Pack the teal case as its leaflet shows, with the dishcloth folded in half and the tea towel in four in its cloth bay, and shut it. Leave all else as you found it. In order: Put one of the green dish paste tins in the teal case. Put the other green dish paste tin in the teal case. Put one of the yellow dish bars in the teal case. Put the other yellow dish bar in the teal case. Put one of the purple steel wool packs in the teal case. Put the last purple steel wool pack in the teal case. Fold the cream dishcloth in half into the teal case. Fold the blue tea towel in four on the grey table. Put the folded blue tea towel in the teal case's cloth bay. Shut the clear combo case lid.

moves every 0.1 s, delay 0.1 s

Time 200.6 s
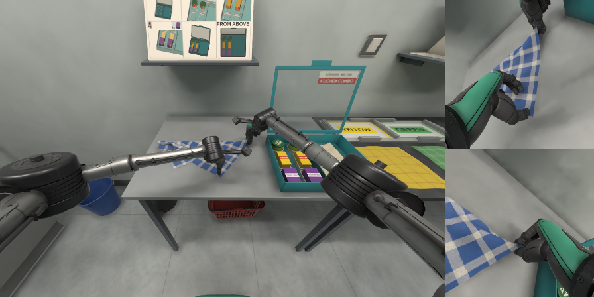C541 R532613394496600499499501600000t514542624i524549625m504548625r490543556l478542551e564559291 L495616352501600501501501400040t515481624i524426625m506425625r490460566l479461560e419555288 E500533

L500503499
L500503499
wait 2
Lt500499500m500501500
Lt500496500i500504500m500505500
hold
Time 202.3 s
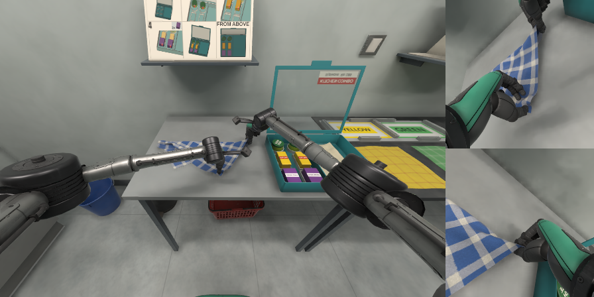C541 R532613394496600499499501600000t514543624i524549625m504548625r490543556l478542551e564559291 L496617352501600501501501400018t515473625i524438626m507442626r490460566l479461560e419555288 E500533

Lt500494499i500507499m500506499
Lt500494500i500506500m500506500
Li500505500m500505500
Lt500496500i500505500m500504500
Lt500494500i500506499
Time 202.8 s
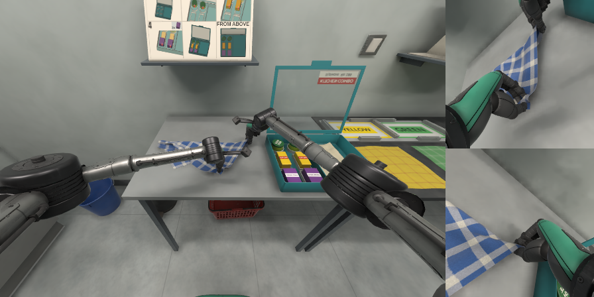C541 R532613394496600499499501600000t514543624i524549625m504548625r490543556l478542551e564559291 L496617352501600501501501400002t515466625i524447626m507451626r490460566l479461560e419555288 E500533

Lt500493499
Lt501492498i498505499m499505498
Lt502482494i497509497m498509495r500500498l500500498
Lt503474490i495513495m498513493r500500497
Lt503473489m498513492r500500497l501500497
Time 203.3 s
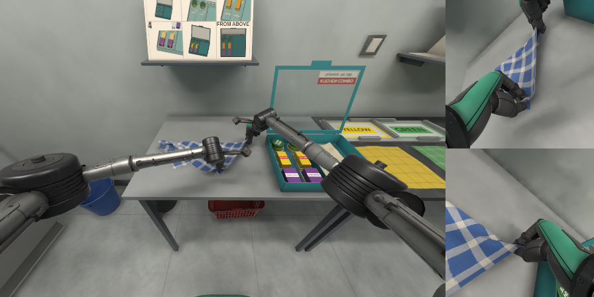C541 R532613394496600499499501600000t514542624i524549625m504548625r490543556l478542551e564559291 L496617352501600501501501400000t514465625i525450626m506452626r490460565l479461559e419555288 E500533

Lr500500497
Li497512495r500500497l501500498
Lm498512493r500500497l500500498
Lr500500497l500500498
Ll500500498
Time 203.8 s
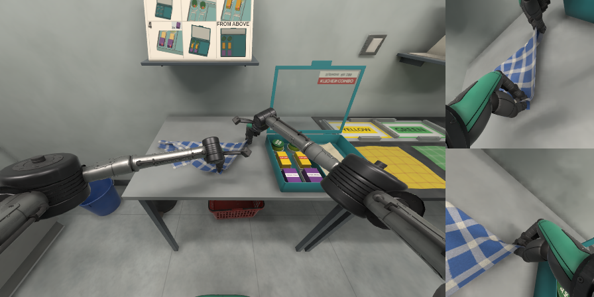C541 R532613394496600499499501600000t514542624i524549625m504548625r490543556l478542551e564559291 L496617352501600501501501400000t514465625i523451625m507452626r490460560l479460555e420555288 E500533

Lr500499497l500499498
L500497500l500499498
L500490500499500501500l500499498
L500483499r499499499
L500481499l500499499
L500484500r499498499
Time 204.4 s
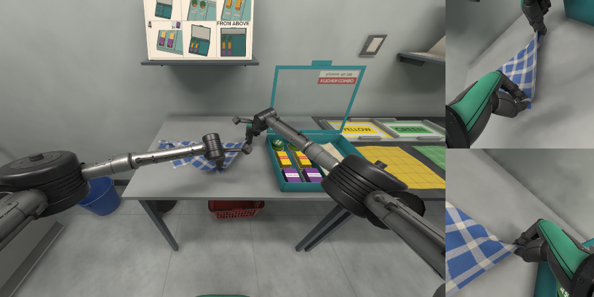C541 R532613394497600499499501600000t514542624i524549625m504548625r490543556l478542551e564559290 L496613352500600501501501400000t514465625i523451625m506452626r490459557l479459552e419554288 E500533

L500491500
hold
L500499500
hold
hold
L500500499
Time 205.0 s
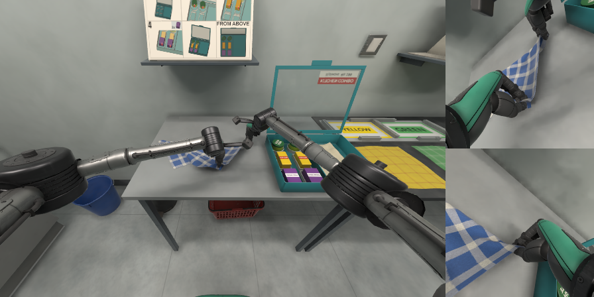C541 R532613394496600499499501600000t514542624i524549625m504548625r490543556l478542551e564559291 L495609352500600500501500400000t514465625i523451625m506452626r490457556l478458551e419552288 E500533

hold
R500498499 L499499500
R500490493500500499500 L496490501
R500479486 L493479502499500499500
R500470480501500498500 L490470503499501498500e488485499
R500465478501500498500 L488466503500501498500
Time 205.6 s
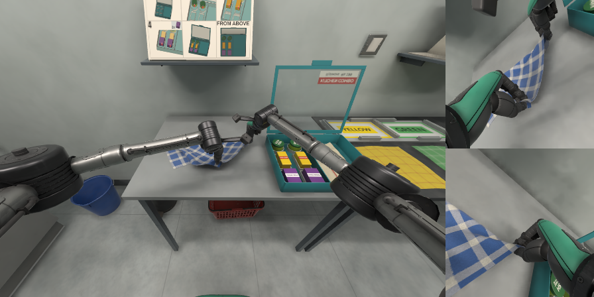C541 R532607390498600500499500600000t514542624i524549625m504548625r490543556l478542551e569559289 L494603353501600500501500400000t514465625i523452625m506452626r490457556l478458551e417551288 E500533

R500463477501500498500 L488463503501501498500
R500460478501500498500 L489462502501502498500
R500457478502500498500 L491460502503504497500
R500453478504500498500e519487496 L492458501504506497500e485484494
R500451478505500497500e517484497 L492456500505507497500e485483494
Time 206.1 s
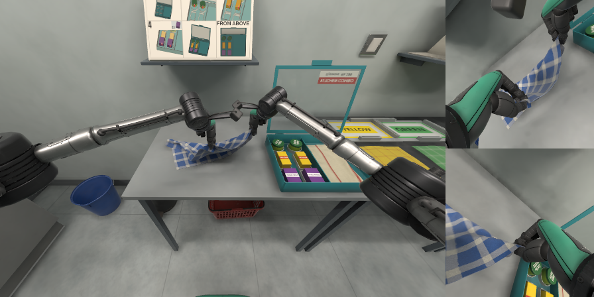C541 R532587379502600504499496600000t514543624i524549625m504548625r490543556l478542551e582557286 L488584354505600503496503400000t514465625i523452625m506452626r490457556l478458551e410543286 E500533

R499451479505500497500 L493455500505508497500e486484493
R499452479504500497500 L493456499505508497500e487486493
R500451479504500497500 L493456499505507497500
R500451479505500497500 L494456498505507497500
R500451478505501498500 L494455497505507497500
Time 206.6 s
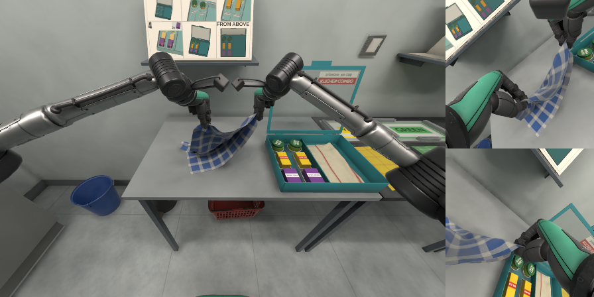C541 R532562369507599514499486599000t514543624i524549625m504548625r490543556l478542551e589550285 L485561354511599511484513402000t514465625i523452625m506452626r490457556l478458551e403536283 E500533

R499451477505501498500 L495454494505508497500
R499451477506500498500 L495454492505508496500
R500452477506500498500e504480501 L497453490505508496500e491486492
R500453476505501498500e503478501 L497453489504508496500
R500453476505501498500 L497453488504508496500
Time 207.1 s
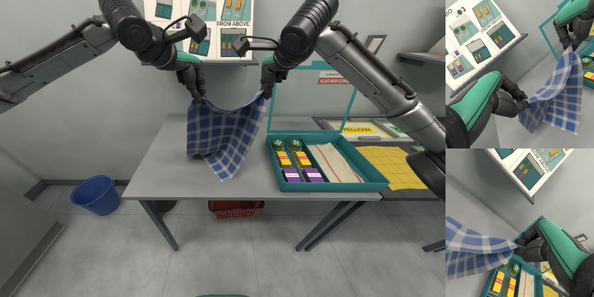C541 R533537357510596525499475597000t514543624i524549625m504547625r490543556l478542551e592541285 L483537351519596518471524407000t514465625i523452625m506452626r490457556l478458551e398529279 E500533

R499453476506500498500 L497453488505508496500
R499454477506500498500 L497455488505507496500
R500457478505500499500 L497458489504507496500
R500466482504500499500 L498467491503506497500
R500476488503501499500 L499476494503504497500
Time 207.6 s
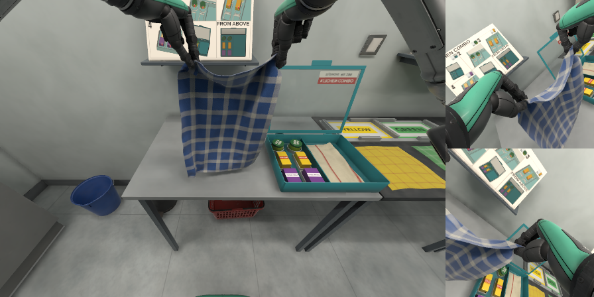C541 R533514346513593534499465594000t514542624i524549625m504547625r490543556l478542551e591530286 L481514345528593523461533414000t514465625i523452625m506452626r490457556l478458551e396524277 E500533

R500488494 L500487497
hold
R500500500
hold
hold
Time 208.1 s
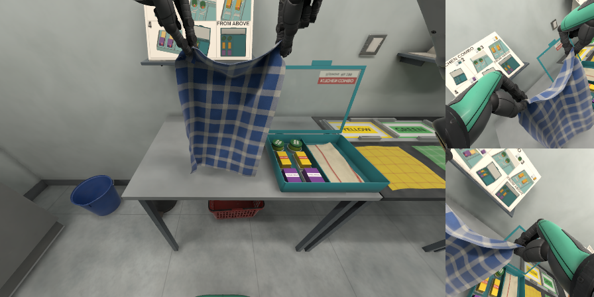C541 R533509343514592536499464593000t514542624i524549625m504547625r490543556l478542551e590527286 L481509344531592524460535416000t514465625i523452625m506452626r490457556l478458551e396522276 E500533

hold
hold
hold
L498500499
L496500499
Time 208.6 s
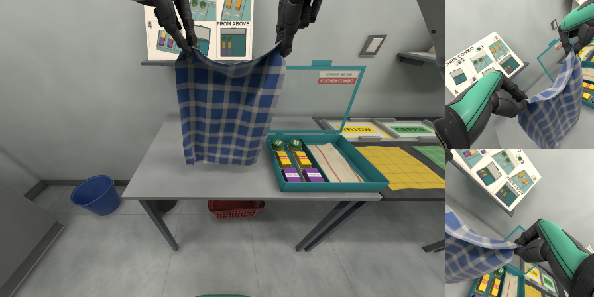C541 R533509343514592536499464593000t514542624i524549625m504547625r490543556l478542551e590527286 L481509344531592524460535416000t514465625i523452625m506452626r490457556l478458551e396522276 E500533

L494499499
L494499500
L494499500
L494500500
L494500499
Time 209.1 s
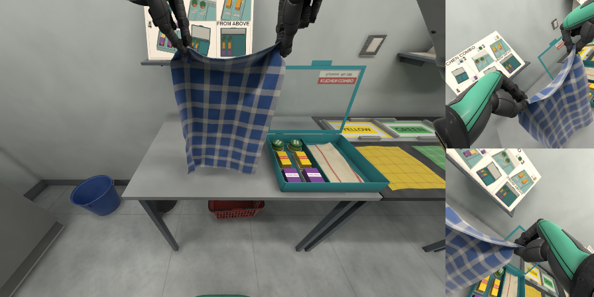C541 R533509343514592536499464593000t514542624i524549625m504547625r490543556l478542551e590527286 L479509344531592524460535415000t514465625i523452625m506452626r490457556l478458551e395523275 E500533

L495500499e495498495
L495499499
L494499500
L494499500
L495500499
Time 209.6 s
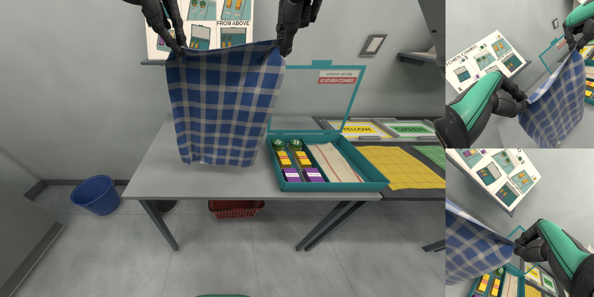C541 R533509343514592536499464593000t514542624i524549625m504547625r490543556l478542551e590527286 L476509344531592524460535416000t514465625i523452625m506452626r490457556l478458551e393523273 E500533

L495500499
L494500499
L494499500
L494499500
L494500500
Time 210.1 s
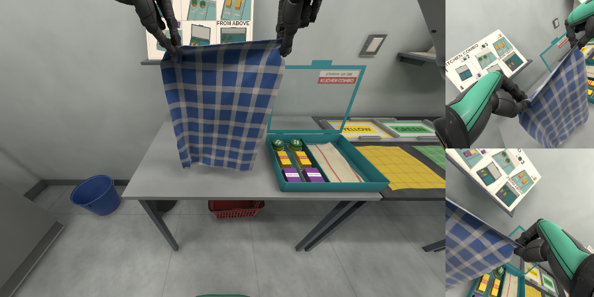C541 R532509343514592536499464593000t514542624i524549625m504547625r490543556l478542551e590527286 L473509344531592524460535416000t514465625i523452625m506452626r490457556l478458551e391523272 E500533

L502500500
hold
hold
hold
L499499499
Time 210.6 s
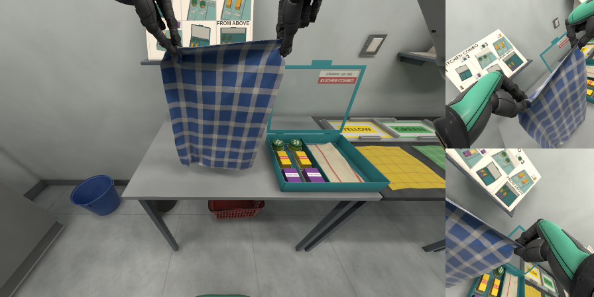C541 R533509343514592536499464593000t514542624i524549625m504547625r490543556l478542551e590527286 L473509344531592524460535415000t514465625i523452625m506452626r490457556l478458551e391523272 E500533

hold
hold
hold
hold
hold
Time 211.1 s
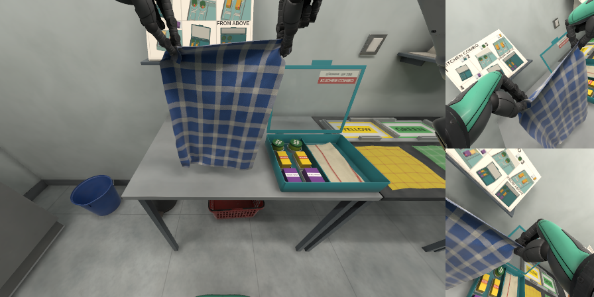C541 R533509343514592536499464593000t514542624i524549625m504547625r490543556l478542551e590527286 L473509343531592524460535415000t514465625i523452625m506452626r490457556l478458551e391523272 E500533

hold
hold
hold
hold
hold
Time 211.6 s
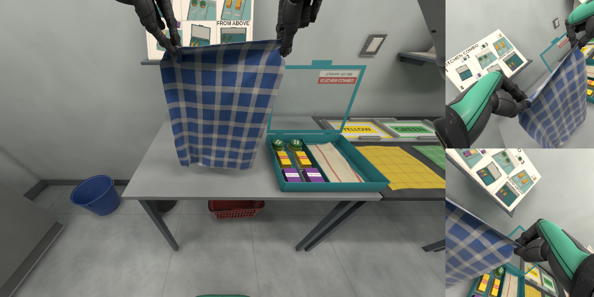C541 R533509343514592536499464593000t514542624i524549625m504547625r490543556l478542551e590527286 L473509343531592524460535415000t514465625i523452625m506452626r490457556l478458551e391523272 E500533

hold
hold
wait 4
R500503489498500500500e506495496 L501506489499501501500
R500507479496500500500e510492493 L502512478498501502500
R500509471495500500500e515488489 L502516470496500502500
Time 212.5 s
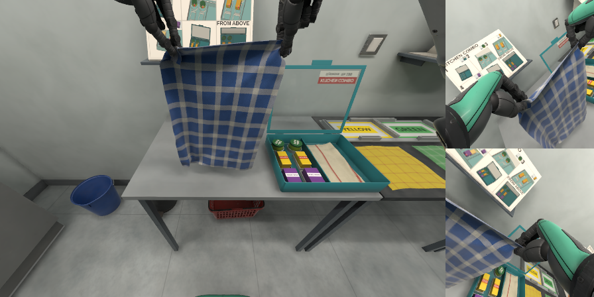C541 R532510342514593535499465594000t514542624i524549625m504547625r490543556l478542551e591526285 L473510342531592523459535415000t514465625i523452625m506452626r490457556l478458551e391523271 E500533

R501511469495500500500e516486487 L502517468496500502500
R501513474495500500500e515490488 L503519473495500502500
R500515484495499500500e511492490 L503520483496500502500
R500516504496499500500e509492491 L502520504497500501500
R500518522e506495494 L500520522
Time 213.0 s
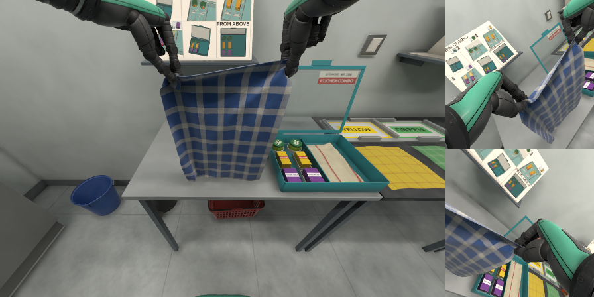C541 R533516329514595528499472596000t514542624i524549625m504547625r490543556l478542551e598521280 L474519329527595517459528413000t514465625i523452625m506452626r490457556l478458551e386526266 E500533

R500519532e502499498 L500519532
R500522534 L500521533
R500522533 L500522531
R499523531 L500523530
R499524530 L500523529
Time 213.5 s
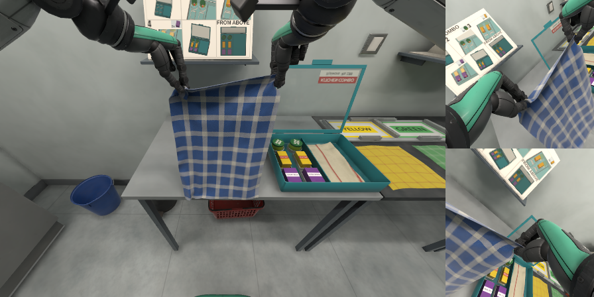C541 R533527343514596525499475597000t514542624i524549625m504547625r490543556l478542551e599522279 L474530342527595515458526413000t514465625i523452625m506452626r490457556l478458551e389530270 E500533

R499524530 L499524529
R500525530 L499524529
R500524530 L500523529
R500525530 L500524528e510505509
R499525530 L500524528
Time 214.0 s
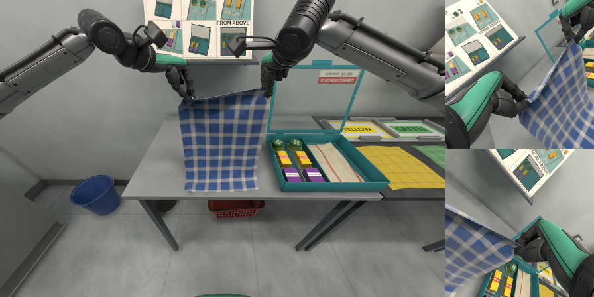C541 R532539359514596525499475597000t514542624i524549625m504547625r490543556l478542551e596528283 L474542358527595515458526413000t514465625i523452625m506452626r490457556l478458551e393535275 E500533

R499524530 L499523529
R500525530 L500524529500500501500
R499524530 L500523529
R500525531 L500523529
R499524530 L500523528
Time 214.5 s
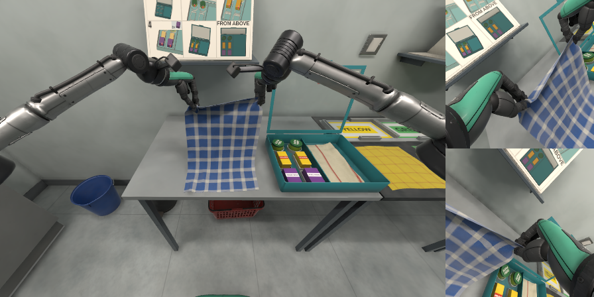C541 R532552374514596525499475597000t514542624i524549625m504547625r490543556l478542551e590534286 L474555373527595515458525413000t514465625i523452625m506452626r490457556l478458551e401539281 E500533

R499524530 L500523528
R499524530 L500524528
R500525530 L500523529
R500524530 L500523529
R500523529 L500522528
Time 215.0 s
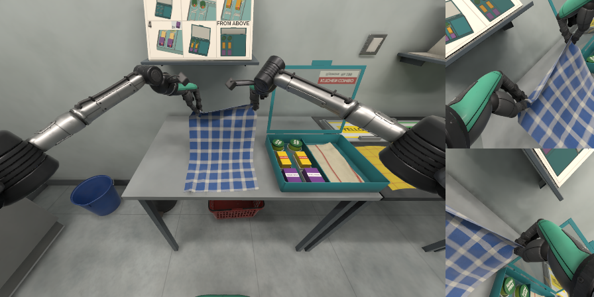C541 R532565390514596525499475597000t514542624i524549625m504547625r490543556l478542551e581539291 L474568388527595515458525413000t514465625i523452625m506452626r490457556l478458551e412543287 E500533

R499520524 L500518523
R499514517 L500512516
R499507509 L500506508
L500501503
hold
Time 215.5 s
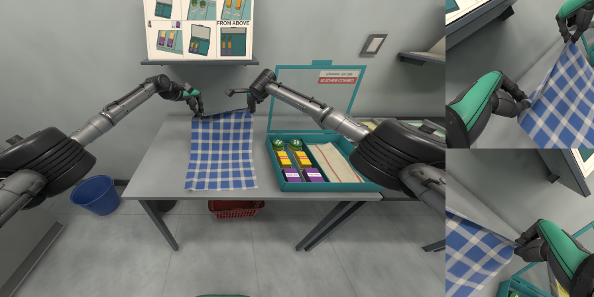C541 R532574401514596525499475597000t514542624i524549625m504547625r490543556l478542551e571541293 L474576399527595515458526413000t514465625i523452625m506452626r490457556l478458551e424545291 E500533

hold
hold
hold
hold
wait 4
R500502487498500500500e512499497 L500501487499500500500
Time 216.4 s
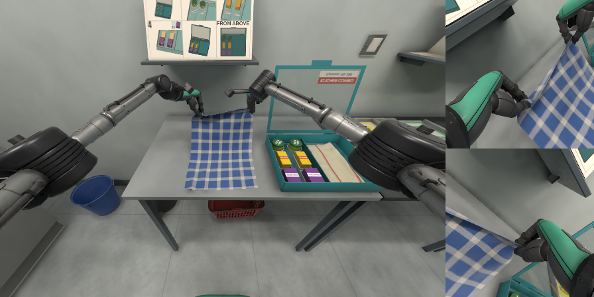C541 R532574401514596526499474597000t514542624i524549625m504547625r490543556l478542551e571541293 L474576399526595516458526413000t514465625i523452625m506452626r490457556l478458551e424545292 E500533

R500506473496500500500e523501493 L500502472497500501500e467503488
R500508462495500500500 L500504460496500502500e460502484
R500509456494500500500 L501504455495500502500
R501514455494499502500 L501511454495501503500
R501516458495499503500 L501515457495502505500
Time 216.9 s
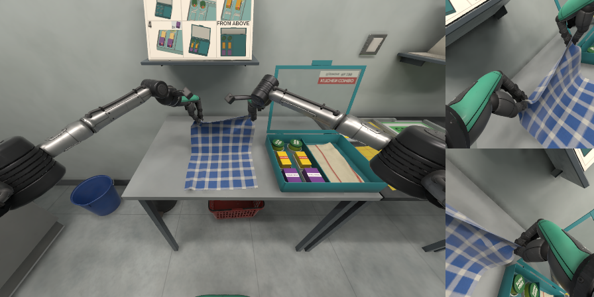C541 R532578387514597520499480598000t514542624i524549625m504548625r490543556l478542551e582543290 L474578385524596511458521412000t514465625i523452625m506452626r490457556l478458551e410546285 E500533

R502519461496498504500 L502518460495503505500
R501519462497498505500e526508483 L502519462495503506500
R501520464496498506500 L501520464495503507500
R501521466496498506500 L501520465494504507500e490499492
R501523468496498506500 L501521468494504508500e493498495
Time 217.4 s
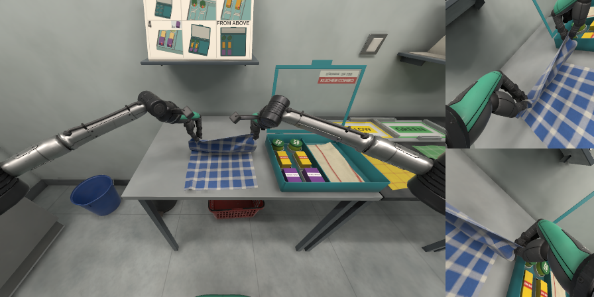C541 R532587367506599515497485599000t514543624i524549625m504548625r490543556l478542551e596548281 L475587364515599503453510412000t514465625i523452625m506452626r490457556l478458551e399548278 E500533

R501524470496498506500 L502521470494505508500
R501524472496497505500 L502521471493505509500
R501521474496497504500 L502518473493504508500
R501518475496498502500 L502516474494504508500
R500516477496499501500 L501515475494504508500
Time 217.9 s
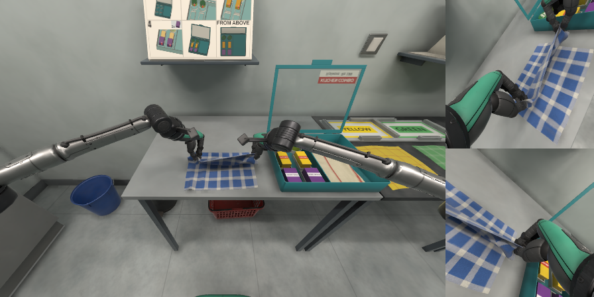C541 R532599352497600509494491599000t514543624i524549625m504548625r490543556l478542551e605552272 L475598348501600492446494416000t513465625i523452625m506452626r490457556l478458551e397548276 E500533

R500515479497499500500 L501514476494503507500
R500515479497499500500 L501514477494503507500
R501513482497499500500e504499495 L501513479495502505500
R500511485496500500500 L501511483497501503500
R500510489497500500500 L500512487
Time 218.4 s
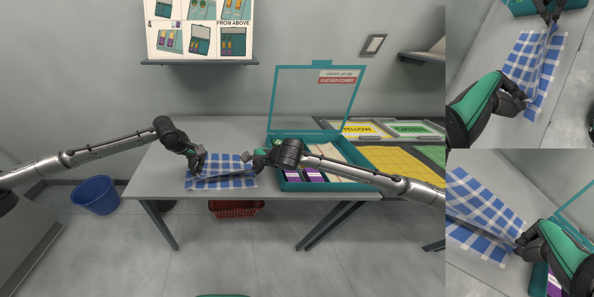C541 R532607340496600503492496600000t514543624i524549625m504548625r490543556l478542551e608554268 L475605335488598483443479420000t513465625i523452625m506452626r490457556l478458551e397550276 E500533

R500511490497500500500 L499513490502500499500
R501510494 L498513496506500496500
R501508498 L498512501508501494500
R500507500 L499511503508500494500
R500505500 L499509503507500495500
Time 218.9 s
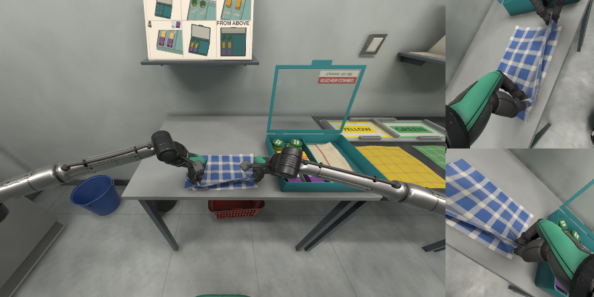C541 R532613336496600500492500600000t514543624i524549625m504548625r490543556l478542551e608555267 L475612332492599488442486420000t513465625i523452625m506452626r490457556l478458551e393553272 E500533

R500503500 L499505502505500497500
hold
hold
hold
Rt503518492i497491496m501492495r500500501 Lt504477491i498509496m499510493r500500501
Rt502505497i500503500m501502498r501498503l500500502 Lt503492496i500496500m500496497r500501504l501501503
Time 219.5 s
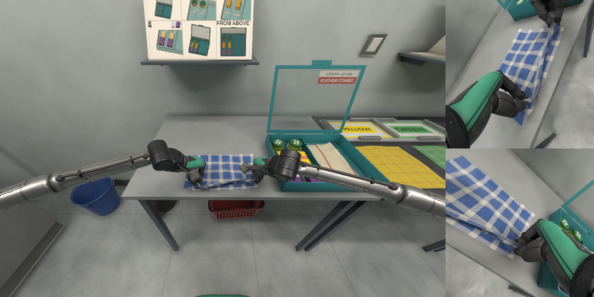C541 R532614336496600500492500600000t514543624i524549625m504548625r490543556l478542551e608556267 L475614333497600495442494419000t513465625i523452625m506452626r490457556l478458551e392554269 E500533

Rt501491500i500512501m502513500r500499505l501497505 Lt502509499i502482501m501483499r500502508l501502507
Rt501486500i501515501m501517500r500499505l501496506 Lt502515500i500477501m501478500r500501506l500502505
Rt500485500i500516499m501515500r500499504l501498506 Lt501517501i500478499m501480501r500500502
Rt500492500i500508499m500507500r500500502 Lt500509500i499488499m500490500r500500502l500500502
Ri499502499r500500502
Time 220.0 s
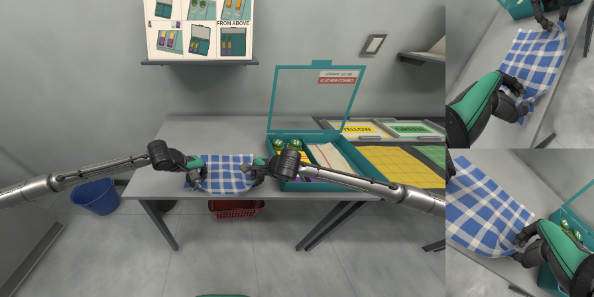C541 R532614336496600499492500600018t515530624i525563626m507564625r490541562l479538557e608556267 L475614333497600495442494419032t515477624i524431626m506430625r490459563l478461557e392554269 E500533

Rm500499501r500500502 Lr500500502
Rm500499500r500500502 Lr500500502l501500501
Lr500501501
Rr500499501 Lr500501501
Rr500499501
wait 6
R501497494 L500493500e499494501
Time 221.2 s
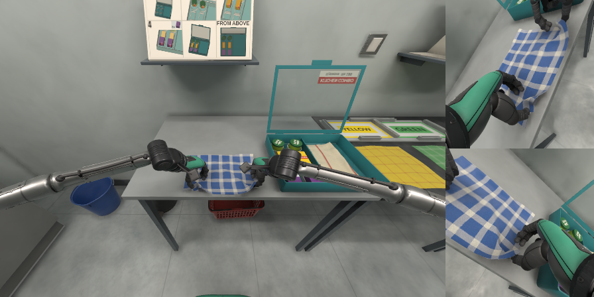C541 R532614336496600499492500600023t515528624i524566625m506565625r490540566l479539559e608556267 L475614333497600495442494419039t515480624i524426625m506426625r490460566l479461559e392554269 E500533

R501494488 L500485500
R501488487 L500479500
R501483490 L500478499
R501476494 L500477500
R500473496 L500479500
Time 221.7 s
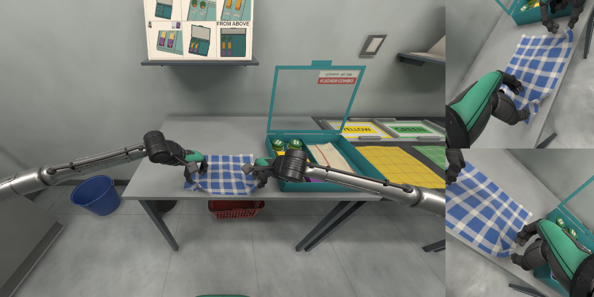C541 R533609332496600500492500600023t515528624i524566625m506565625r490540566l479539559e610554265 L475606333497600496442494419039t515480624i524426625m506426625r490460566l479461559e391551269 E500533

R500475497 L500483500
R500481498 L500488500
R500490499 L500493500
hold
R500499500
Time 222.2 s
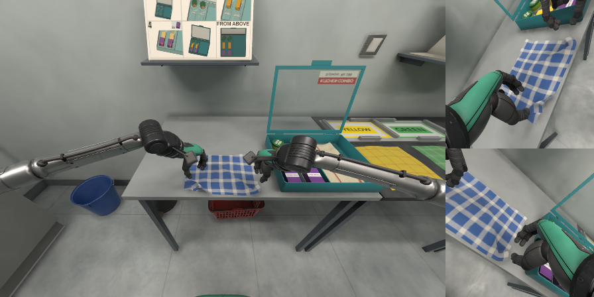C541 R533600331496600500492500600023t515528624i524566625m506565625r490540566l479539559e612551265 L475599333496600495442494419039t515480624i524426625m506426625r490460566l479461559e390549270 E500533

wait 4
L501500500
hold
hold
hold
R492502501500498499500 L500501499502503498500
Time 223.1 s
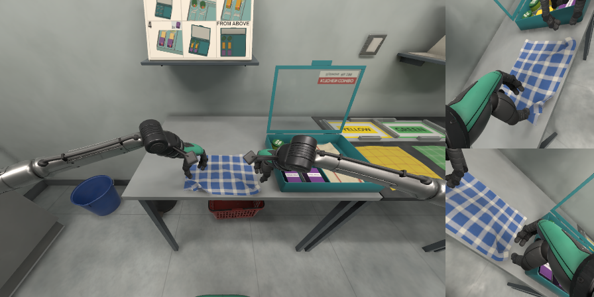C541 R533599331496600499492500600023t515528624i524566625m506565625r490540566l479539559e612551265 L475599333496600495442494419039t515480624i524426625m506426625r490460566l479461559e390549270 E500533

R484505502501497499500 L500502498504507495500
R478507503501496499500 L500504497506510493500
R476507503501496499500e485504516 L500505497507511492500
R476507503501496499500 L501505497507513491500
R476507504501496499500 L502505496507514490500
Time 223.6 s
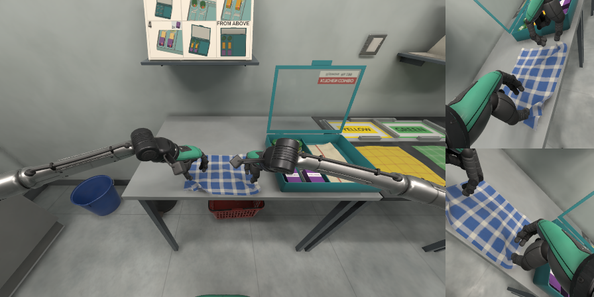C541 R523602332498600501486499599023t515528624i524566625m506565625r490540566l479539559e607553270 L476601332507600504431507428039t515480624i524426625m506426625r490460566l479461559e387550265 E500533

R476508503500495499500 L501505497508513490500
R477508503500495499500 L501506497508513491500
R482509502501496499500 L501506497508513491500
R487510501 L501506498507511492500
R493511501500499500500 L501508498505507494500e499503497
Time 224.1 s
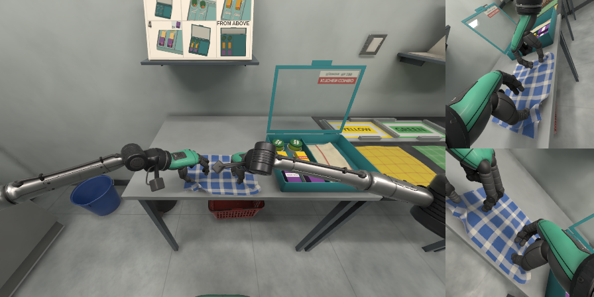C541 R513607334500600501479499598023t515528624i524566625m506565625r490540566l479539559e598557277 L478604331525596514419529449039t515480624i524426625m506426625r490460566l479461559e383552258 E500533

R496511500 L502511500503504497500
R499511500 L502513500501502499500
R500511500 L503513500500501499500
R500511500 L503512500
R500509499 L503511500
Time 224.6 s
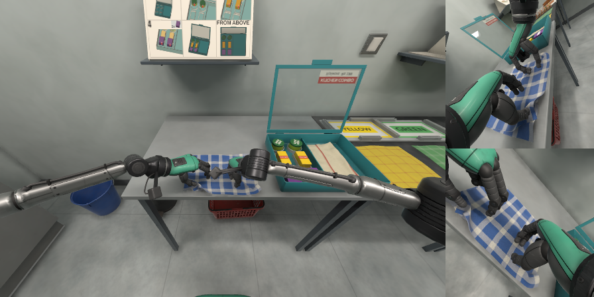C541 R511613334500600501478499598023t515528624i524566625m506565625r490540566l479539559e596559277 L479610331530594516418534455039t515480624i524426625m506426625r490460566l479461559e383554258 E500533

R500505500 L501507500
hold
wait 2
R500500499
R500501500
hold
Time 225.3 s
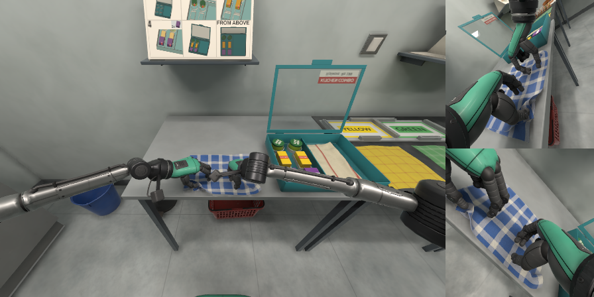C541 R511615334500600501478499598023t515528624i524566625m506565625r490540566l479539559e596561277 L479612331530594516418534455039t515480624i524426625m506426625r490460566l479461559e384555258 E500533

R500501500
R500501499
R500501499
R500501500
hold
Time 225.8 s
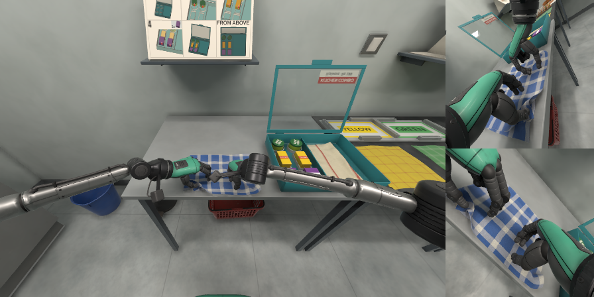C541 R511615334500600501478499598023t515528624i524566625m506565625r490540566l479539559e595561277 L479612331530594516418534455039t515480624i524426625m506426625r490460566l479461559e384555258 E500533

Rt500502500i500499500m500499500
Rt500507498i500497499m500497499r500501498l500500498
Rt501510498i499495499m500495499r500500497l501500497
Rr500500497
Rt500503500i500498500m500498500r500500497l501501497
Rt499499500r500500497 L500502500
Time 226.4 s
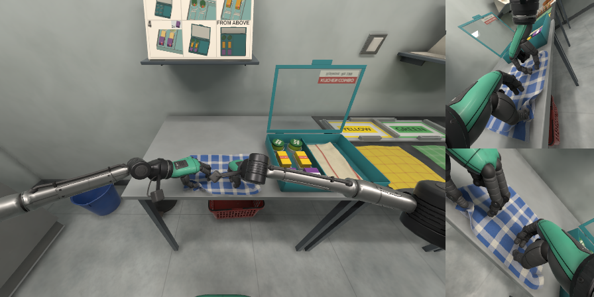C541 R511616334500600501478499598010t516536622i523561624m506561624r490540563l479539557e595561277 L479612331530594516418534455039t515480624i524426625m506426625r490460566l479461559e384555258 E500533

Rt499491502i501505501m500505501r500501503l500500503 L500503500
Rl500501503 L500504499
Rl500500503
Rr500500502l500500502
Rr500499501 L501500500
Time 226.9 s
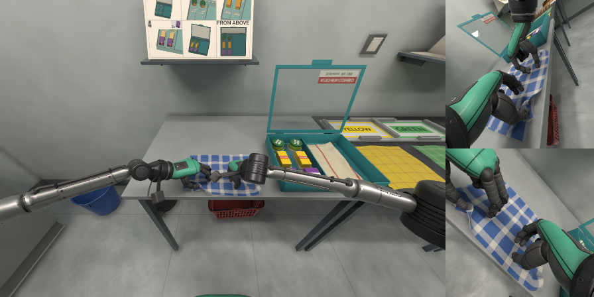C541 R511616334500600501478499598021t515530624i524565625m506565625r490541565l479540558e595561277 L479613331530594516418534455039t515480624i524426625m506426625r490460566l479461559e384556258 E500533

hold
Rt500498500
hold
Rt500498501
R500501500 L499500500
L497501499
L493501499
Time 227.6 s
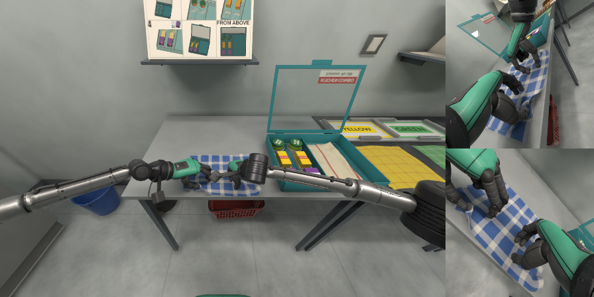C541 R511616334500600501478499598022t515528625i524566625m506565625r490540566l479540560e595561277 L479613331530594516418534455039t515480624i524426625m506426625r490460566l479461559e384556258 E500533

L490500498
L489500498t499500501
Rt500499500 L488500498
L488500498
L488500498
